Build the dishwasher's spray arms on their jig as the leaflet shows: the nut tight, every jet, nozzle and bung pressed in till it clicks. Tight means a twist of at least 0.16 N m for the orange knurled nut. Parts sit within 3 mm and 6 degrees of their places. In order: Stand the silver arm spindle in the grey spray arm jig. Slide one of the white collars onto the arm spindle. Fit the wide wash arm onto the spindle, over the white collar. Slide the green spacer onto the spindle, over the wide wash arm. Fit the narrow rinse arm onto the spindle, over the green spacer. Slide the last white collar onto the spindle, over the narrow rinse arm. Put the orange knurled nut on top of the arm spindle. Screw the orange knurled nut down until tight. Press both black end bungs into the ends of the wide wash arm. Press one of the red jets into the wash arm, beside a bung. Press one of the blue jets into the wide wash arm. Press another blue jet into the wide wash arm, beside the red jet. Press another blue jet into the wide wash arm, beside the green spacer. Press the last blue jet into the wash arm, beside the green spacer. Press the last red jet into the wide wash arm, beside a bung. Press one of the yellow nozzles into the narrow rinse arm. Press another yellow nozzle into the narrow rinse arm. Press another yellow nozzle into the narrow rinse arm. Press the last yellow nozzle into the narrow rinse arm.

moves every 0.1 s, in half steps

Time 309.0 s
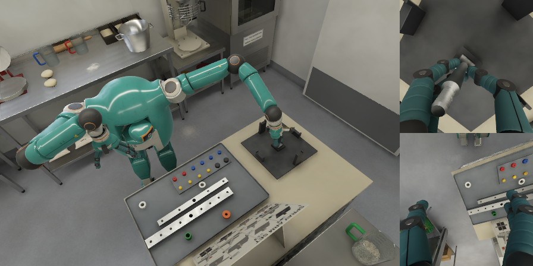C550 R397691381501600500595499530126t500425646i512574647m488574647e330665371 L573760444523597505468512406003t500509643i512481648m488496643e522674499

Lt500505500i500496499m500494500
L501494502t500514502i500489499m500480503
L501468502t500517502i500485499m500472503
L500438500t500515502i500492500m500471503
L500414500i500498500m500488502
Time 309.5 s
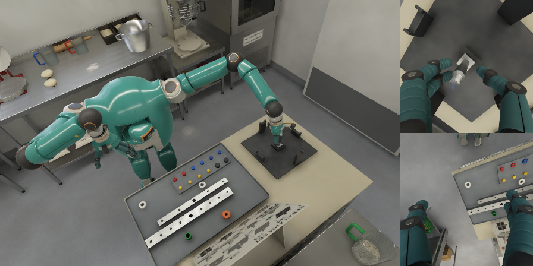C550 R397691381501600500595499530126t500425646i512574647m488574647e330665371 L573750444523597505468512406042t500527645i512468647m488468646e521672501

L496400498i500502500m500499501
L483404491501504502500t500502500m500505500
L465420481502510503500
L438458467503516505500
L416496457504522507500
